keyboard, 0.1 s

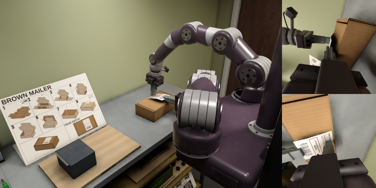R 60 586 1152, -7 99 9, -75 -11 65, 0. L 130 588 1089, -75 4 66, 3 100 -3, 0. Base. Camera 682, -1 46 89, 100 3 0

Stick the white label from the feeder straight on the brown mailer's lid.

R> f5 L> f1 x1
